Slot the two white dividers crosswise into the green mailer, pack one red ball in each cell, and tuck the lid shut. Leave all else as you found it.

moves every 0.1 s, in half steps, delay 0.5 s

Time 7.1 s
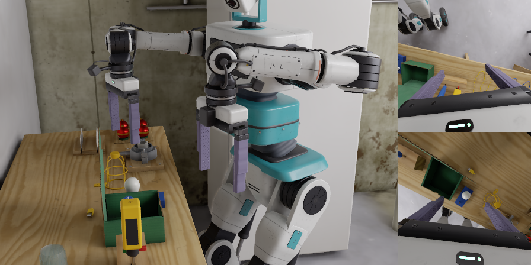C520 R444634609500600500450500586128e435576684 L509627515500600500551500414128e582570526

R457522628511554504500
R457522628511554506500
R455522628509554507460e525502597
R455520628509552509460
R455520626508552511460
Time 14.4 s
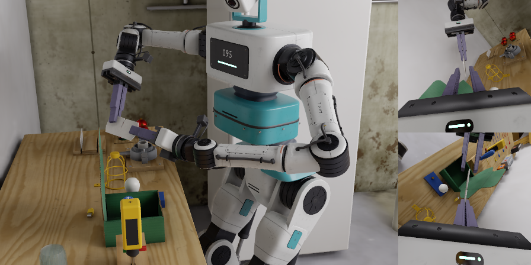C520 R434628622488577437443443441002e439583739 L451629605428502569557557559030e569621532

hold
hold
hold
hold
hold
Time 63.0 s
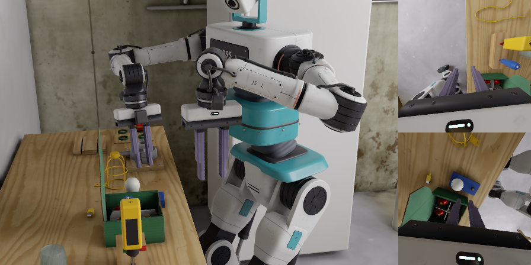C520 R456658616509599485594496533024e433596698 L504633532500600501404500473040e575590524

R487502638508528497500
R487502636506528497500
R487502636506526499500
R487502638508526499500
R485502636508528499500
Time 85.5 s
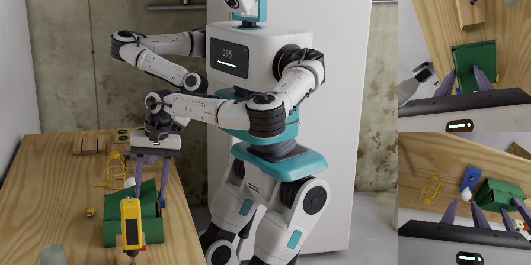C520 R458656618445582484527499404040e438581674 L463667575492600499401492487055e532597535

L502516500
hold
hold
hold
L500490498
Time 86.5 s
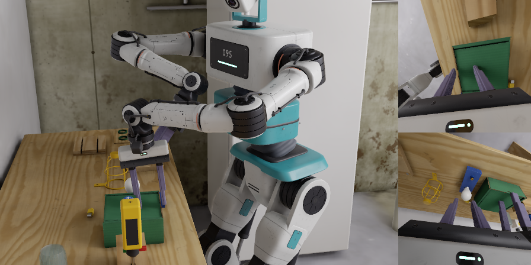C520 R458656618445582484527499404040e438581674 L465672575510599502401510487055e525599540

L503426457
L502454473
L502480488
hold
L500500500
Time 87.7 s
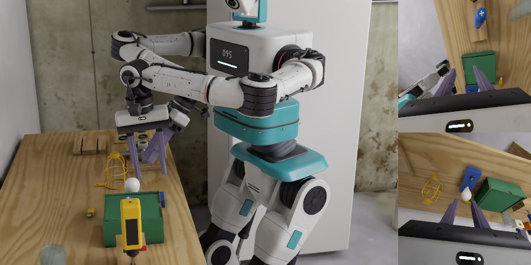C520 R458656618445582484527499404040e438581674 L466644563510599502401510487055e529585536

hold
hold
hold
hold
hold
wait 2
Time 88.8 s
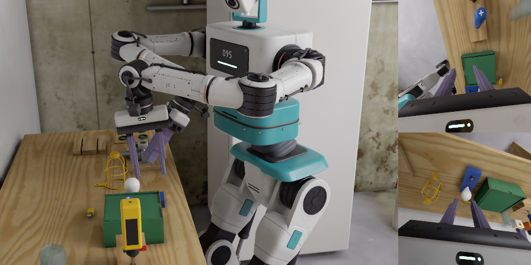C520 R458656618445582484527499404040e438581674 L466645563510599502401510487055e529585536

done
